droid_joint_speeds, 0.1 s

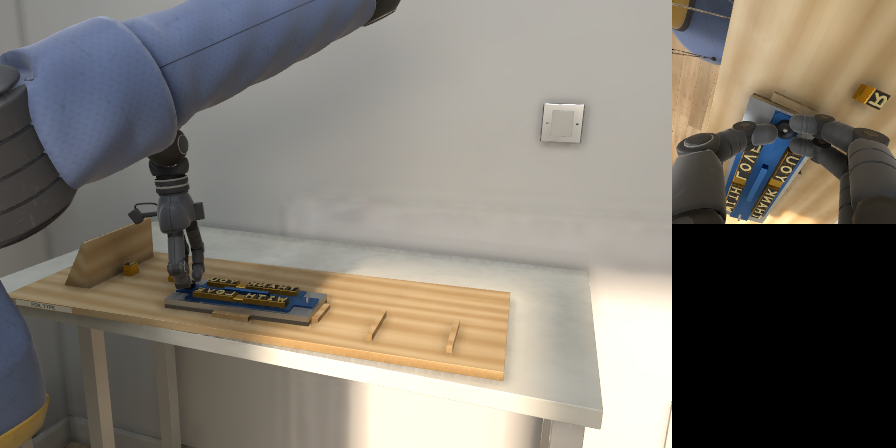R joints 113 16 -113 121 -72 10 161, 598 -3 47, 2 -10 -99, 87 50 -3, 13, tips 0 -19 158, 15 15 158, -15 18 160. Torso joints 628. Base. Camera -232 -723 447, 87 42 -26, 44 -90 1

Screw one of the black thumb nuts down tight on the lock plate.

[0.01, -0.03, -0.01, -0.01, -0.01, 0.01, -0.09, 0.92, 0.000, -0.027, 0.008, 0.000, 0.000, 0.000, 0.000, 0.015, 0.005, 0.000, 0.000, 0.000, 0.00]
